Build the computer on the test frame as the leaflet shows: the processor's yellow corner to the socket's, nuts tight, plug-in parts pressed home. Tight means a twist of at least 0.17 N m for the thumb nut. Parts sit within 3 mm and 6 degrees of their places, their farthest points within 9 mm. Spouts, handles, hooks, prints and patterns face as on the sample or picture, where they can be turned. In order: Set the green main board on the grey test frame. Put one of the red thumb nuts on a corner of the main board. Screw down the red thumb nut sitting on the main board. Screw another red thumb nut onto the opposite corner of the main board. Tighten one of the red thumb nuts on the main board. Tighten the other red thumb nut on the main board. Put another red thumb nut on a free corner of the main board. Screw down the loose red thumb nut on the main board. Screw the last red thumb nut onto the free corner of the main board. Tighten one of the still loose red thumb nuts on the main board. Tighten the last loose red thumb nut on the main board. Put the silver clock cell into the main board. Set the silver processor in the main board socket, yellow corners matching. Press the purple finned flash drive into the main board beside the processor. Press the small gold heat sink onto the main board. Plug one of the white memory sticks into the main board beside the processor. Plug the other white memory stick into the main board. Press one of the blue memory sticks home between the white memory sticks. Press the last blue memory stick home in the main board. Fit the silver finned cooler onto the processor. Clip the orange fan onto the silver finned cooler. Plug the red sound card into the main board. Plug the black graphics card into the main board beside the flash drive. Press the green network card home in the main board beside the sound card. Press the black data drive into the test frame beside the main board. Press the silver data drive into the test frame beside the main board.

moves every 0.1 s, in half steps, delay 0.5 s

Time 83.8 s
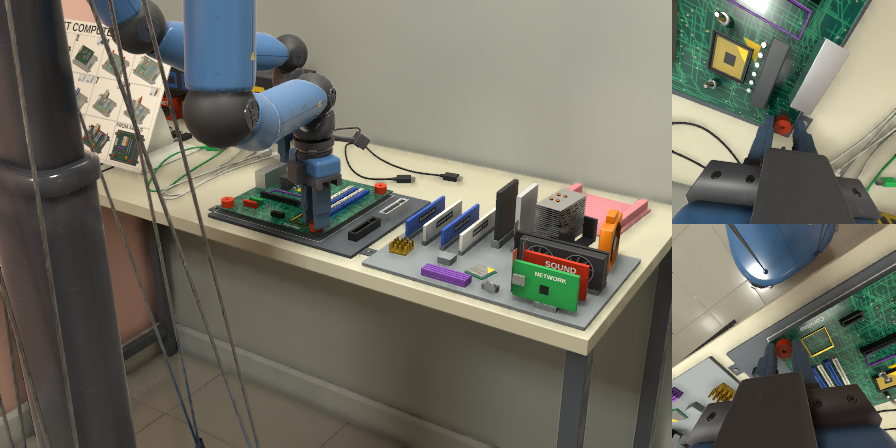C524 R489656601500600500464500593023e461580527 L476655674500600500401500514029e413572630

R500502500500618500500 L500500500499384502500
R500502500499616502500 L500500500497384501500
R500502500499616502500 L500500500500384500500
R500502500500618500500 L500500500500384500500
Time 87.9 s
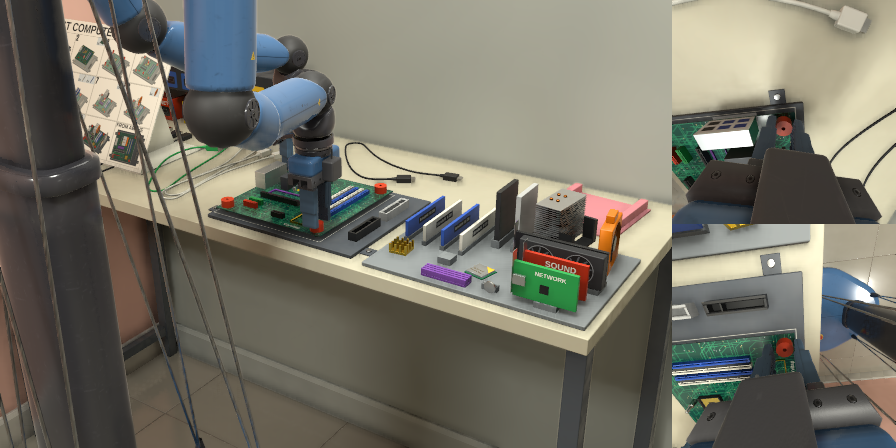C524 R489655601500600500468500405029e461580527 L476656674500600501591500542023e414572630

R498500499500394500500 L496500495499616502500
R500498500500392500500 L496500495499616502500
R500498500500392500500 L496500495499616502500
R500500500500392500500 L495500497500616500500
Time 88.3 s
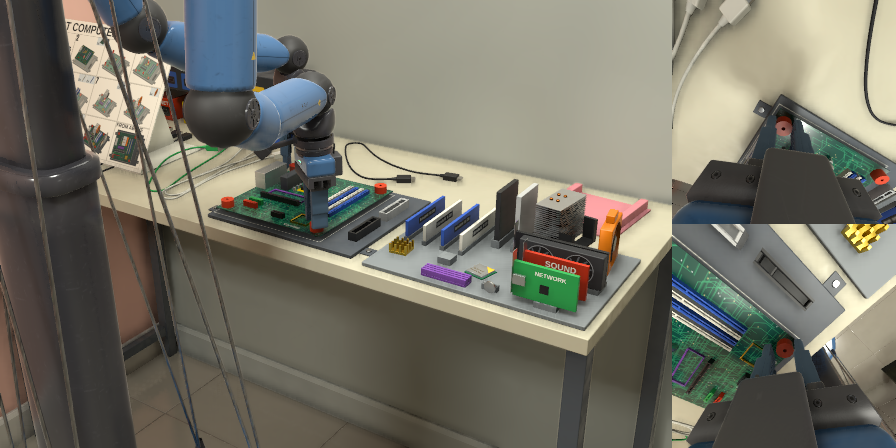C524 R489655601500600500548500412029e461580527 L476656674501600501589500455023e414572630

R499500497500394500500 L495500497502616501500
R498498499500392500500 L497500498502616501500
R498498499500392500500 L496500500502616501500
R500500500500392500500 L496500500500616500500
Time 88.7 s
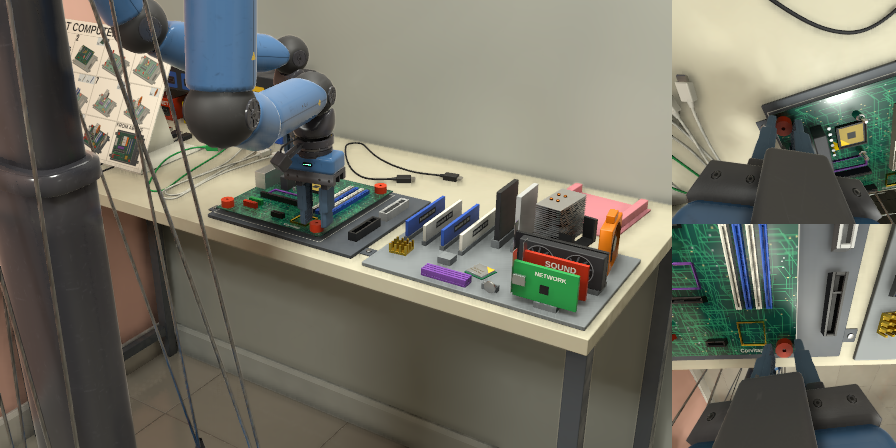C524 R489655601500600500597500476029e461580527 L476656674501600500521500402023e414572630

R500500500500392500500 L496500500500616500500
R500500500500392500500 L497500501502616501500
R498500499500394500500 L497500501500616500500
R498498499500394500500 L497500501500616500500
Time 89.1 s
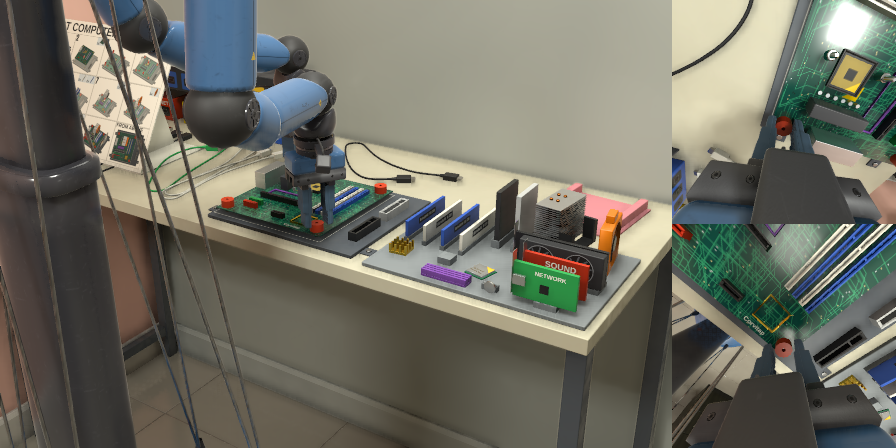C524 R489655601500600500583500556029e461580527 L476656674500600500437500422023e414572630

R500498500500392500500 L499500502501616498500
R500502500502392501500 L499500502501590498500
R500506500502392501500 L499500502500542500500
R500506500501418498500
